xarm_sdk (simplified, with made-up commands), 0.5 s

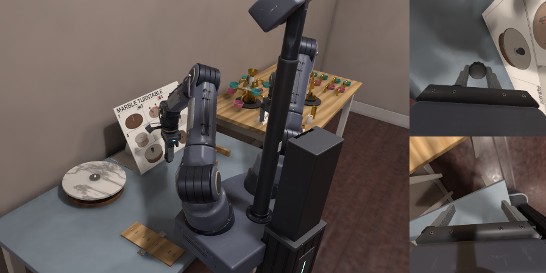R 346 -515 142, 0 1 -100, -99 11 0, 110. L 487 -24 83, 0 0 -100, 93 -37 0, 38. Base. Camera -565 805 963, 62 -61 -50, -67 -74 7
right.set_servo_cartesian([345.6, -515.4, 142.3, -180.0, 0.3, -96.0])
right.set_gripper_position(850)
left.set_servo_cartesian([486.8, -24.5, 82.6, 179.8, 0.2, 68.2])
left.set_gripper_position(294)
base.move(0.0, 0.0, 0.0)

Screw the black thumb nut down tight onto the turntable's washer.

right.set_servo_cartesian([345.7, -515.4, 142.2, -180.0, 0.3, -96.0])
left.set_servo_cartesian([505.9, 60.1, 108.3, 180.1, 0.0, 89.4])
left.set_gripper_position(3)
base.move(0.0, -0.2, 0.0)
